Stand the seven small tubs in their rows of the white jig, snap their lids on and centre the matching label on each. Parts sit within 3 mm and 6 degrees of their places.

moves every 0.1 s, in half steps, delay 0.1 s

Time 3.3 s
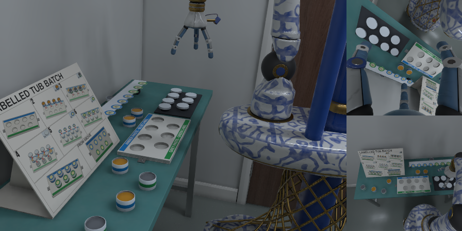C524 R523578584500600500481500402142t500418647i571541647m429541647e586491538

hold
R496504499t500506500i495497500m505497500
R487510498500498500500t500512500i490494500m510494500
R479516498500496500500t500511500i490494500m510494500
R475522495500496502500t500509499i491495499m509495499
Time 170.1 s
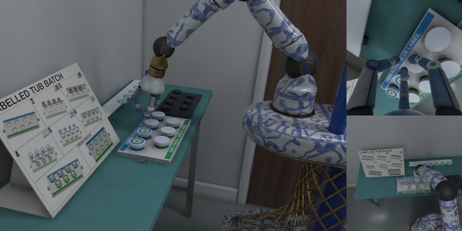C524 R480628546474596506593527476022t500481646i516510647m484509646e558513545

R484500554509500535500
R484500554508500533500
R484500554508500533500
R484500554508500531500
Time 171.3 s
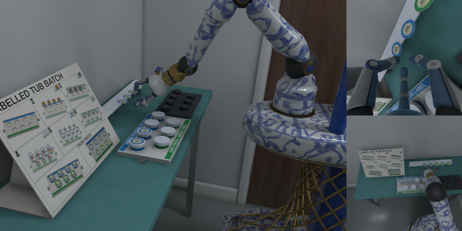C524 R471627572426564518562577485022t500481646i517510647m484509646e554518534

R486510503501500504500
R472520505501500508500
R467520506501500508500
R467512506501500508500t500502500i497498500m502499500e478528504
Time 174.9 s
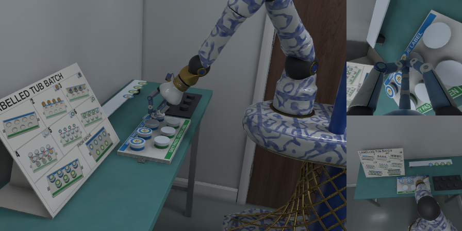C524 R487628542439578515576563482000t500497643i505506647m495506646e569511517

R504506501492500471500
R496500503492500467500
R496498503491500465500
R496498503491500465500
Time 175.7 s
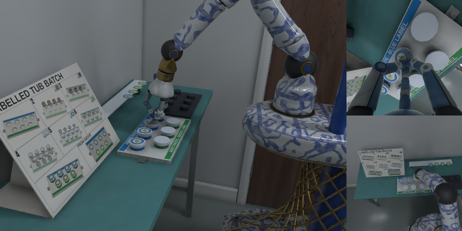C524 R490630541483598505596517477000t500497643i505506647m495506646e560511541

R498504502494500479500
R500502500497500486500
hold
hold
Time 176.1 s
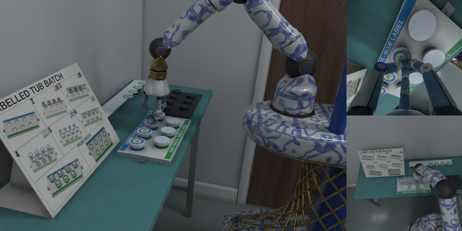C524 R490631541497600501597503477000t500497643i505506647m495506646e555516545

hold
R498502502496500489500
R496506503494500479500
R494510501493500475500
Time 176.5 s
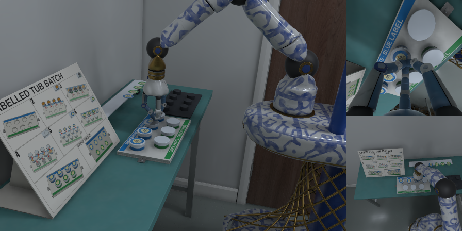C524 R490631542503600499597497476000t500497643i505506647m495506646e554518546

R496510501493500473500
R496510503493500473500
R496510501495500474500
R498506500497500484500
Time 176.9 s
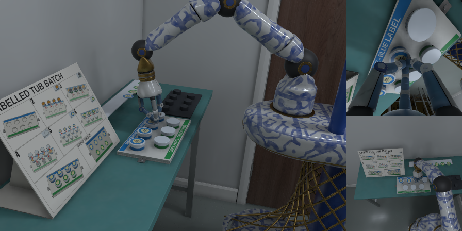C524 R489633542523597494595477477000t500497643i505506647m495506646e546528549

hold
R500504500
hold
Rt500522484i466477464m533478466
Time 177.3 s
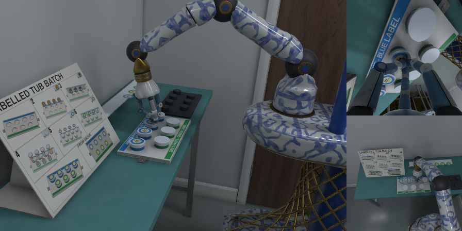C524 R489634542527596494593472478000t500497643i505506647m495506646e543532550

R500506500t500513490i475482476m524483477
R500508500t500495500i496494493m504494493
R502508500t500482504i512504500m488503500
Rt500481505i514505501m486505501
R504504499t500480505i515506502
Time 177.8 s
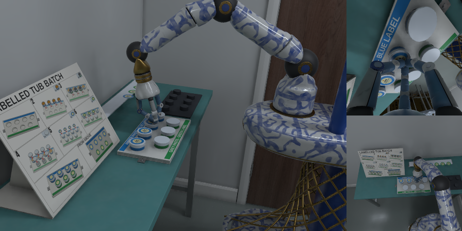C524 R489634541527596493593472478003t500492641i507506644m491507645e543532550

R506504501t500479507i515506503m491504502
Rt500478507i515506502m494502501
R505504503t500477508i515507503m499501500
R507504503t500476509i516507503m501500500
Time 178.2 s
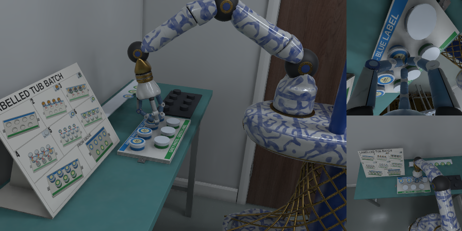C524 R490634541527596493593472478022t500486642i517510645m480511647e543531549

R504506501t500477508i502501501
R504508501t500478508i495498500
R504508501t500478507
R506506501t500478507
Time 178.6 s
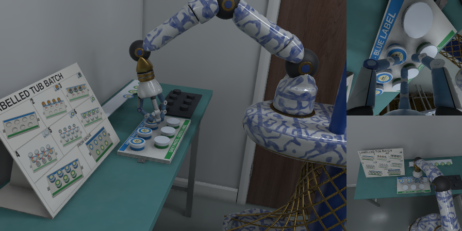C524 R491633541526596493594473478029t500480645i522512647m481511647e544530549

R506506501t500479506
R506504501
R508500500
R507492503t500485504
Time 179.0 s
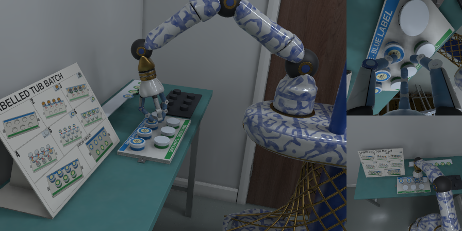C524 R493631540526596494594473478032t500473648i520511647m481511647e545528549

R503486504500502500500t500499502i497498500m502498500
R498488511501502508500t500511497i495497498m504497498
R495494519505500517500t500525491i485491492m515491493
R493496530506500523500t500529487i476487486m523487486e525470514
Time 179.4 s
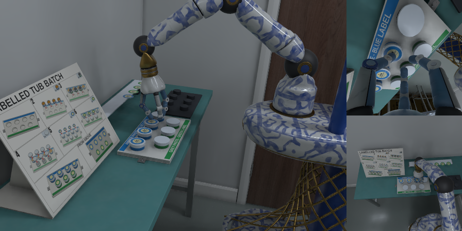C524 R493629542522597494595477477026t500474648i516509646m484509646e548525550

R489498537507500525500t500504498i499500500m500500501e527470523
R484498544507500527500t500493504i510506506m490506506e528472527
R483496548508500531500t500491505e530472529
R483498550508500533500e531474527
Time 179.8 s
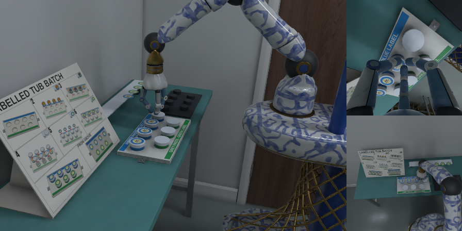C524 R489629551503600500597497476014t500483645i512507645m487507645e553518554

R483498550508500533500e529476523
R483498550508498533500
R483498548509500535500
R483498548509500535500e522484506
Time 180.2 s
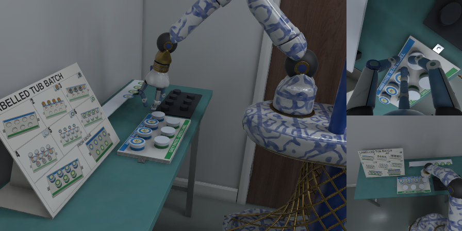C524 R485628563477597506594523477021t500481647i516509646m484509647e560513559

R483498550509500535500
R483500550509500535500
R483500548509500535500
R483500548508500533500
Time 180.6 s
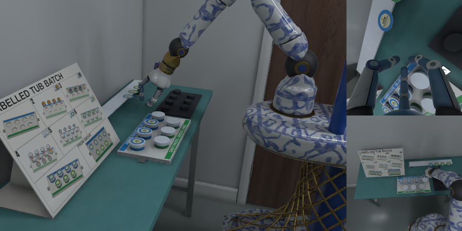C524 R480628574453587511585549479021t500481647i516509646m484509647e562511559

R483500548508500531500
R485500541508500529500
R489500537507502527500
R489500529507502525500
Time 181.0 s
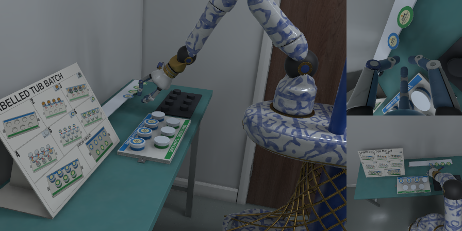C524 R476628583434574515572567482021t500481647i516509646m484509647e559513552

R492500520506500521500
R496500511505500513500
hold
hold
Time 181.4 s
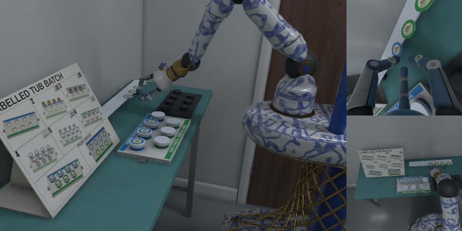C524 R474627587426564518563576485021t500481647i516509646m484509647e555517549

R486510503501500504500
R472518505501500508500
R467518506501500508500e469536486
R469514508501500508500t500503500i498499500m502499500
